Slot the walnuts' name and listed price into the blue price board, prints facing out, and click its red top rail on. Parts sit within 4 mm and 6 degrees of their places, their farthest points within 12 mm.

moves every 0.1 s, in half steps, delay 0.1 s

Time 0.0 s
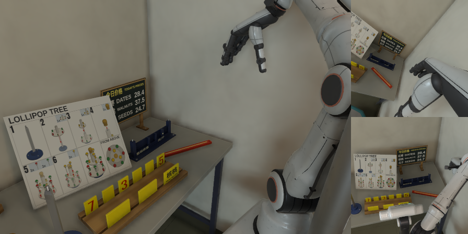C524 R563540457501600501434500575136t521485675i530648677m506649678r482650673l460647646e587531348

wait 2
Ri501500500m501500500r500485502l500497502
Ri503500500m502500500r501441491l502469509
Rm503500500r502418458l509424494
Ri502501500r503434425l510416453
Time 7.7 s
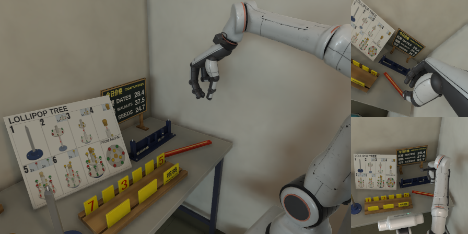C524 R528569449507600496428508569020t521546677i534587678m509587678r486557594l470555585e606529350

R451566432498494502500
R451570428
R451568428498496502500
R451570430498496500500
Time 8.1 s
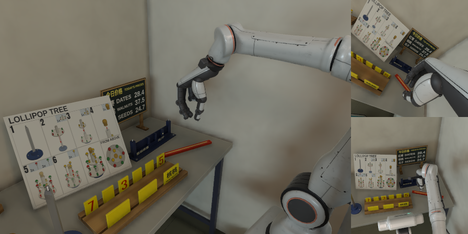C524 R516584434507600495426509567020t521546677i534587678m509587678r486557594l470555585e613531349

R451570430498496500500
R453566432498496502500
R456564435498494502500
R467548452
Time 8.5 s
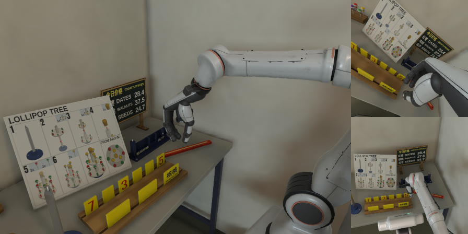C524 R505599420508599495424510564020t521546677i534587678m509587678r486557594l470555585e617531354

R478532468498498502500
R489514483
R498504496498500502500
hold
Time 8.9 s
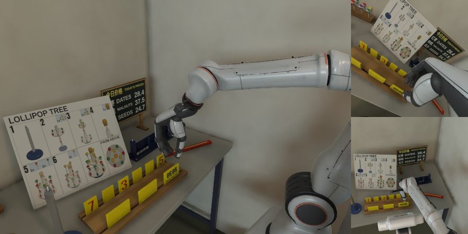C524 R499606412508599494423510563020t521546677i534587678m509587678r486557594l470555585e617530357

hold
hold
hold
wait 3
R502512500
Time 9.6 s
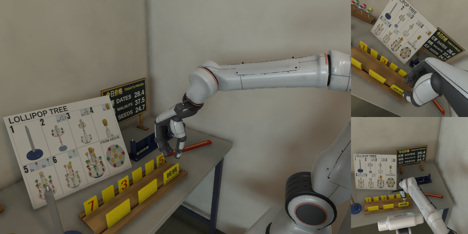C524 R499606412508599494423510563020t521546677i534587678m509587678r486557594l470555585e617530357

R500528502
R496548502
R494558502t500503500i500498500m500498500
R498554500500500498500t500506500i500495500m500496500
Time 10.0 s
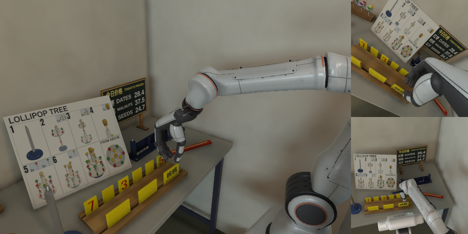C524 R499612412508599493423510563020t521546677i534587678m509587678r486557594l470555585e615530357

R502538500m500495500
R502526500t500505500i499495500m500495500
R502522500500500502500t500505500i500495500m500495500
R502512500t500505500i500495500m500495500
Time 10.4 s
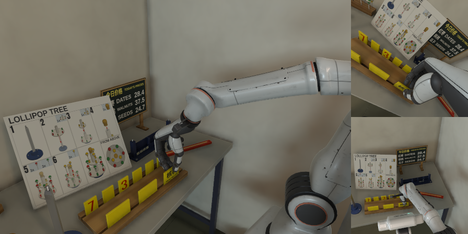C524 R498622412509599493423511563008t521552677i534582678m509581678r486557594l470555585e613529359

Rt500500499i500495500m500495500
Rt500504498i499499499m500499499r500500499l500500499
Rt501511496i499497498m500498498r500500496l501501497
R500498500t502517495i499496498m500497498l501501496
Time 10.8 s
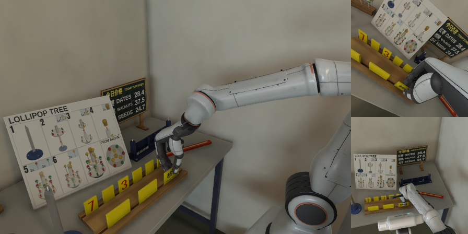C524 R498623412508599493423511563004t521552677i534577678m509577678r486557594l470555585e613529358

R500484500i499494498m500495497r500500496l501501496
R500466500t501514496m499494497r500500496l501501496
R500440500t501513496i498493497r500500496
R500424502r500501496l500501497
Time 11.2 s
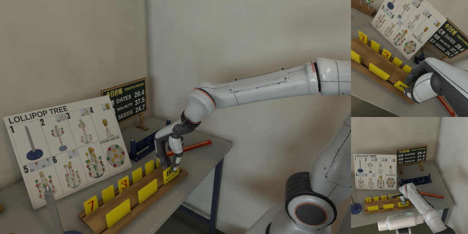C524 R498620412508599493423511563001t522556676i534579678m509579677r486557588l470557579e613529358

R497428510r500501496l500501497
R490446521500500500500
R474470550502498502500r500501496l500501497
R458486577504496504500
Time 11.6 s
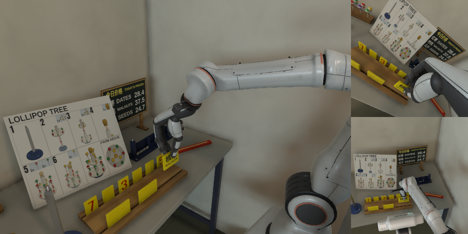C524 R497606414508599494423510563001t521556676i533579678m508579677r486558584l470558575e614530357

R449496595506496506500
R449500599505496508500r499502498l500500499
R449502599507496511500
R451502595507496511500
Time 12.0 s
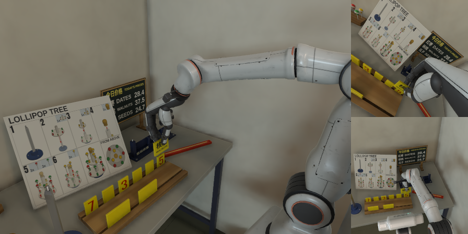C524 R487604433505600496420506560001t521556676i533579678m508579677r486559580l469559573e600527363

R451504591507498509500
R450506587505498508500
R449508571506498506500
R450510559506500506500
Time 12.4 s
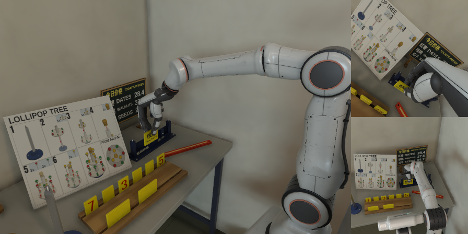C524 R476606452500600500419500558001t521556676i533579678m508579677r486560580l469559573e586528374

R455510543504500504500
R466508530
R481504515
hold
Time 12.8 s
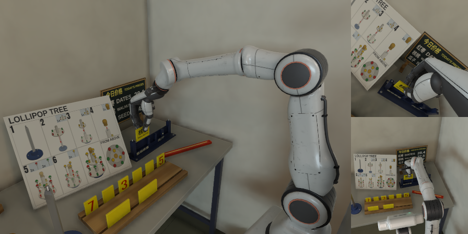C524 R466608463499600501418498557001t521556676i533579678m508579677r486560580l469559573e576530382

hold
R502498498502500502500
hold
hold
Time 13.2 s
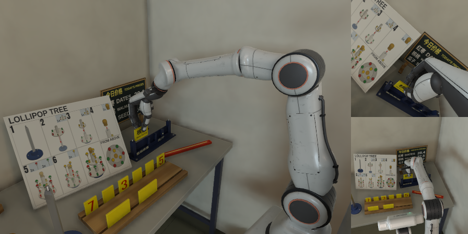C524 R465608463498600502418497558001t521556676i533579678m508579677r486560580l469559573e576531382

hold
R502498500
R502500498
R500502496498500498500
R500504494
R498506494498498498500
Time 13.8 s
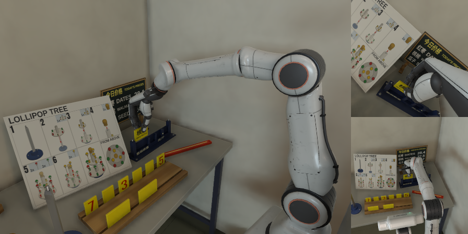C524 R465609463498600502418498558001t521556676i533579678m508579677r486560580l469559573e576531382

R500506494498498498500
R500506494498498498500
R500506496
R500508498
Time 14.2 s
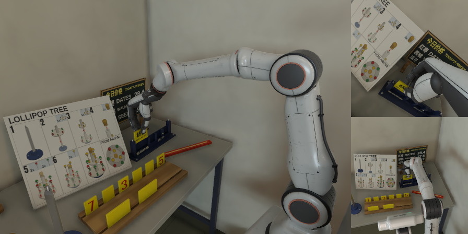C524 R465611462500600500417500557001t521556676i533579678m508579677r486560580l469559573e575531383

R502508498
R502510498
R502508500500500500500
R502508500
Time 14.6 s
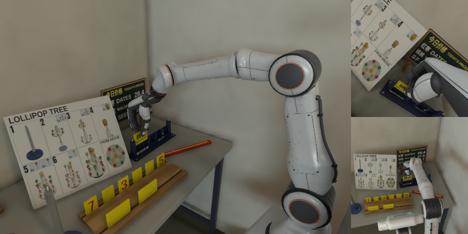C524 R465613461500600500417500556001t521556676i533579678m508579677r486560580l469559573e574531383

R502508500
R502508498
R502508498t500512496m500493497r500502499
R504508500
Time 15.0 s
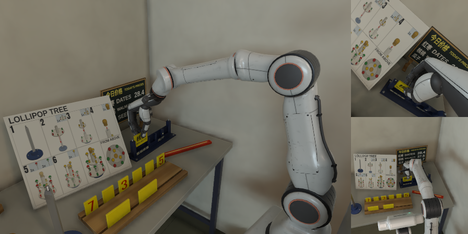C524 R464615461500600500417500556001t521556676i533579678m508579677r486560580l469559573e574531383

R504508500
R502508500
R502508498
R502510498
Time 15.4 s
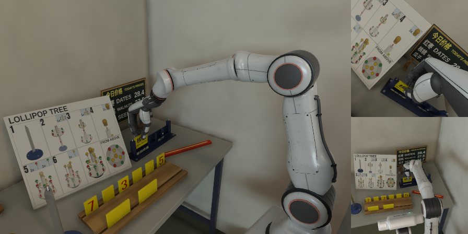C524 R465617461500600500417500556001t521556676i533579678m509579678r486561579l469559572e574531384

R502508500
R502508500
R502506500
hold
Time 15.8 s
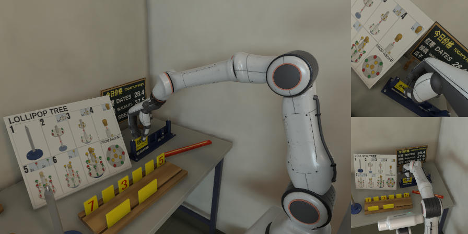C524 R465620461500600500417500556001t521556676i533579678m509579677r486561579l469559572e573532384

hold
R504500498t500506498i499496499m500496498
Rt501500500i500500501m500499500
Rt500499500i500501500m500501500
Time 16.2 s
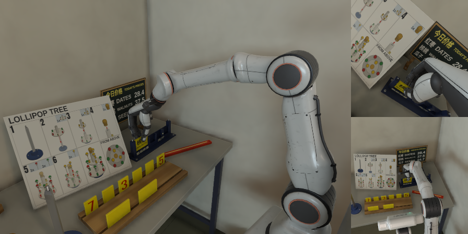C524 R465620461500600500417500556002t521556676i533579678m509579678r486561579l469559572e573531384

R502500500t500499500i500502499m500502500
Rt500498500i500502500m500503500
Rt500498500i500503500m500503500
Rt500493500i500506500m500506500r500498505l501498503
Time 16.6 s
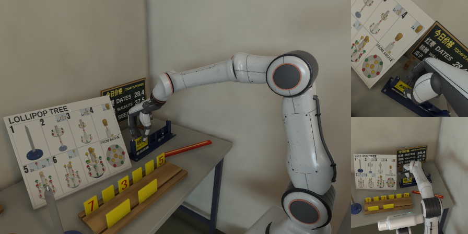C524 R465620461500600500417500556007t521553676i534582678m509582678r486561579l469559572e573532384

Ri500505500l501496505
R502496498t500495500r500497509l500499506
Rr500499506l500499504
R502496498r500500505
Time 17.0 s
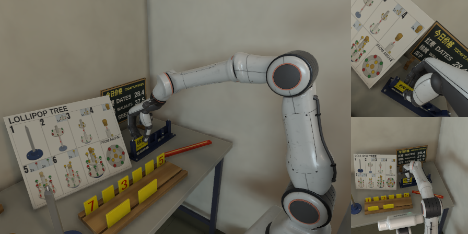C524 R465620461500600500417500556019t521547676i534587678m509587678r486558587l469556578e573532384

Rr500500503l501500502
Rr500500503l501500502
Rr500500503l501500502
R502488500r500499502l500500503
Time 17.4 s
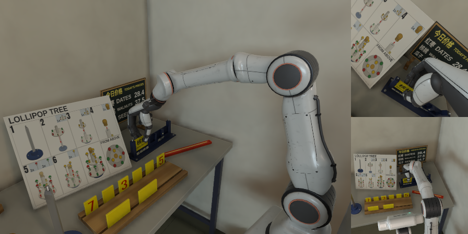C524 R465620461500600500417500556019t521546676i534587678m509587678r486558592l470556581e573531384

R502470500r500499502
R505452490l500500502
R508442476
R516448451500502500500
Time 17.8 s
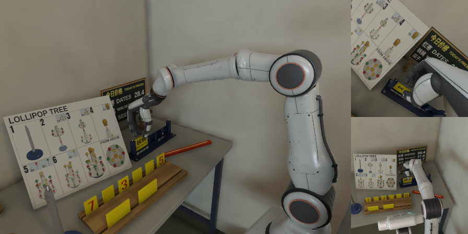C524 R465613460500600500417500556019t521546676i534587678m509587678r486557594l469556584e575531383

R524470419500504500500
R523492397500504498500
R516498389500504498500
R504502390
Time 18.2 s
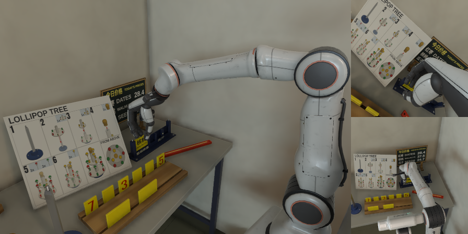C524 R469608442500600501419500559019t521546676i534587678m509587678r486557594l469556584e584528373

R492502389498502498500
R480504390496504498500
R469504394498504500500
R465506399498504500500
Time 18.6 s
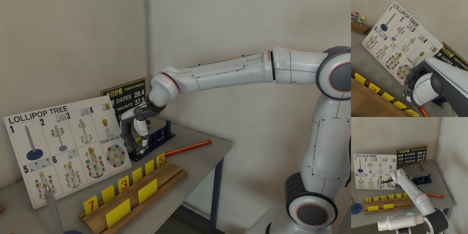C524 R466608418500600501421500561019t521546676i534587678m509587678r486557594l469556584e591527368

R465510401
R474518416498502500500
R486524445
R496520470
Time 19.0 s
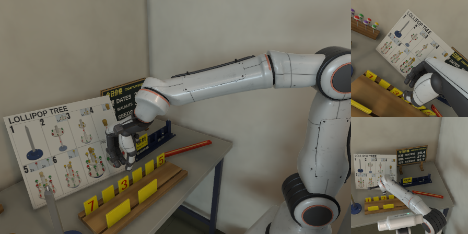C524 R459611399500600501423500563019t521546676i534587678m509587678r486557594l469556584e589527367

hold
R502500500
R502498502498500500500
hold
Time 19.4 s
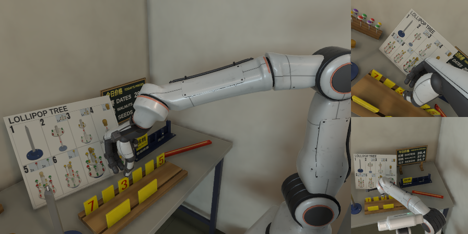C524 R458613397500600500422500563019t521546676i534587678m509587678r486557594l469556584e588527367

hold
hold
hold
R502500502
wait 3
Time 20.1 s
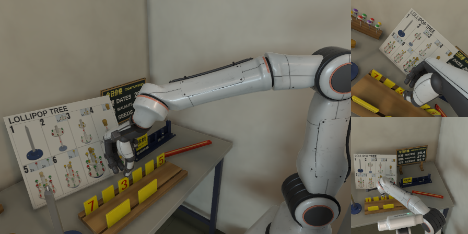C524 R458613397500600500422500563019t521546676i534587678m509587678r486557594l469556584e587527367

R500512502
R500526502t500502500i500497500m500498500
R500532502t500504500i500495500m500495500
R500530502i500495500
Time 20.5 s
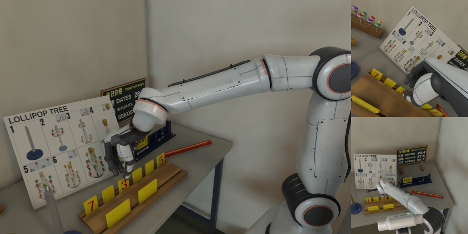C524 R458617397501600500422500563017t521547676i534585678m509586678r486557594l469556584e586527367

R500526500t500504500i500495500m500495500
R502520500t500503500i500495500m500495500
R504512500t500503500i500495500m500495500
Rt500504500i500494500m500495500
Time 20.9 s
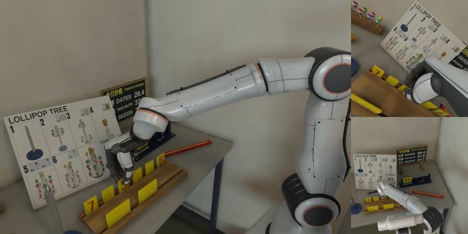C524 R458623397501600500422500563005t522552676i534578678m509579678r486557594l469556584e584528368

Rt500499500i500499500m500498500
Rt500505498i499498498m500498498r500500498l501500499
R502498500t501512496i499496497m500497497r500500496l501501496
R502484500t501516495i499494497m499495497r500500496
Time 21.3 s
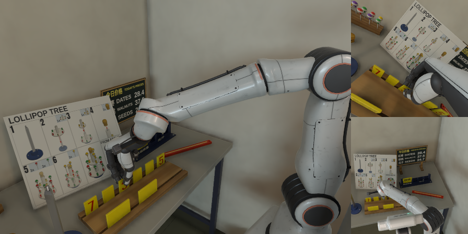C524 R458623397500600500422500563003t521552676i534576678m509577677r486557593l470556584e585528368

R500464500t501514496r500500496l501501496
R500440502t501512496i498493498r500500496l501501497
R502426502m500494497r500500496l500501497
R503428508r499501496l500500497
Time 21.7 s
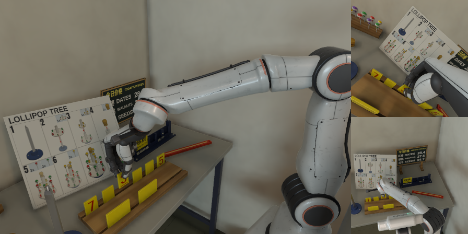C524 R458614397500600500423500563001t521554676i534577678m508577677r486557587l470557578e586527367

R509446521r499501496l500501497
R518468553500498500500
R530484582r500501496l500501497
R537496601500498502500
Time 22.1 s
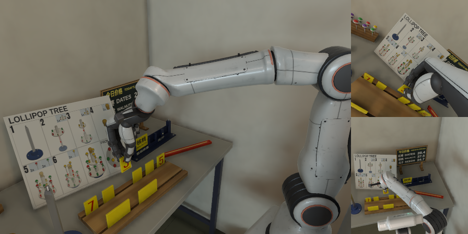C524 R460604405500600500422500563001t521554676i533576678m509577677r486558583l469559575e590527367

R537502603
R539502605502498502500r500502499
R539502607502496502500
R539502605
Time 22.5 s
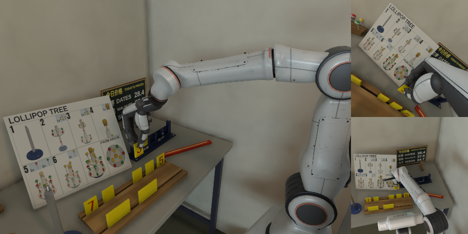C524 R468605427499600500421500561001t521554676i533576678m509577677r486559580l469559573e591527368

R539502607504498502500t502512496r499502499
R537502603504498502500
R537504601
R531504600504498502500
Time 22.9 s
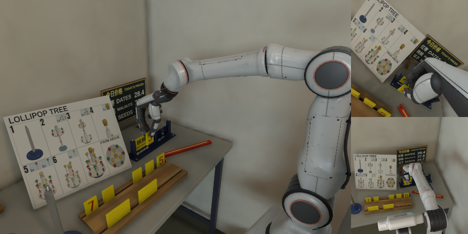C524 R476605450498600500419498559001t521554676i534576678m509577677r486561580l469559573e589527371

R523506598
R504508586502498500500
R485512569
R473514548502500500500
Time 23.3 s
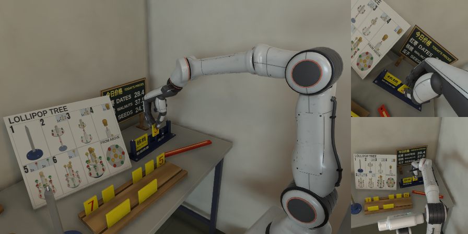C524 R479607470498600501418498557001t521554676i534576678m509577677r485561580l469559573e583529379

R470510528
R481504511
R494500502
R500496498
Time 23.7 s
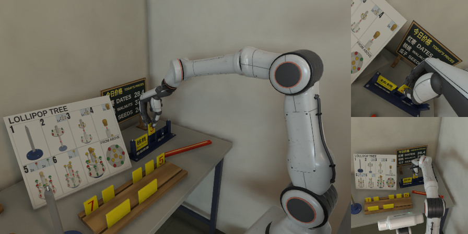C524 R474610476498600501418498557001t521554676i534576678m509577677r485561580l469559573e576531386

R500496498502500502500
hold
R502498498
hold
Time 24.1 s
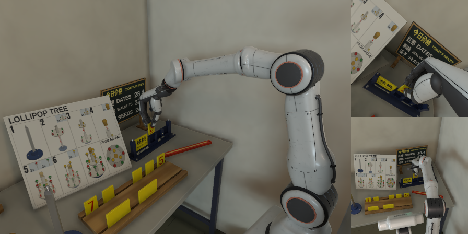C524 R474609475497600502418496557001t521554676i534576678m509577677r485561580l469559573e577531385

R502502496500502500500
R502506496500504500500
R502508496
R502508496
R502508498
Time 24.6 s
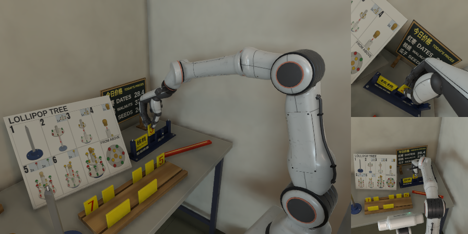C524 R474611475497600502419496559001t521554676i534576678m509577677r485561580l469559573e577531385

R502508500
R502508500
R502510498
R502510498
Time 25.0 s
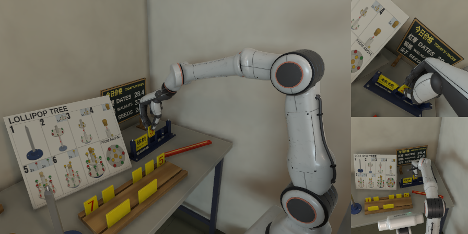C524 R474613475497600502419496559001t521554676i534576678m509577677r485561580l469559573e577531385

R502508498
R502508500
R502508500
R504510500
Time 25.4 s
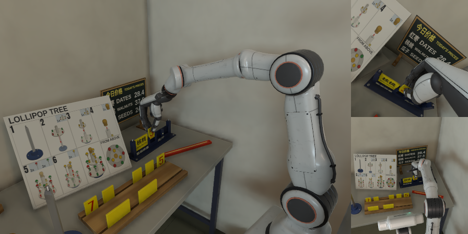C524 R474615475497600502419496559001t521554676i534576678m509577677r485561580l469559573e576531386

R502510498
R502510498
R502510498
R502508498
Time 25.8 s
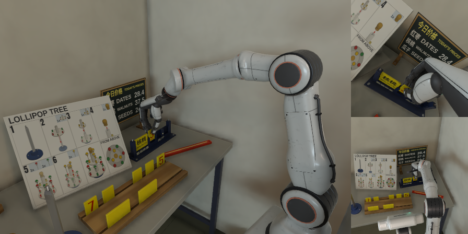C524 R474618475497600502419496559001t521554676i534576678m509577677r485561580l469559573e576531386

R502508498
hold
hold
Rt501509497i499495498m500496498
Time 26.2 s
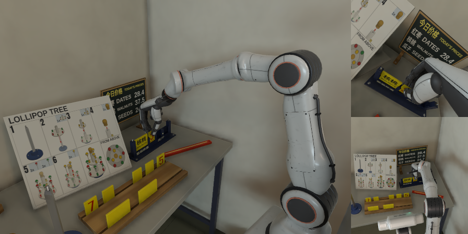C524 R474620475497600502419496559002t521554676i534577678m509578677r485561580l469559573e576531386

R502498500t500503499i500498499m500499499
Rt500499500i500501500m500501500
Rt500499500i500501500m500501500
Rt500498500i500502500m500502500
Rt500498500i500502500m500502500
Rt500494500i500507500m500506500r500499502l500499502
Ri500508500m500507500r500500505l501498505
R502496498r500497508l500499504
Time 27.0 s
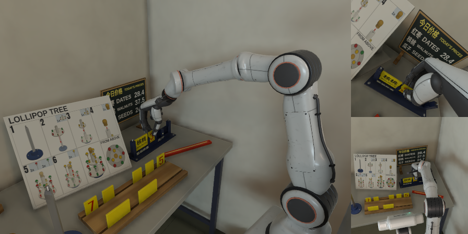C524 R474620475497600502419496559010t521550676i534581678m509582677r486561580l469559573e576531386

Rr500499504l502497505
Rm500501501r500496506l501497505
R502498498t500499501r500497505l501498504
hold
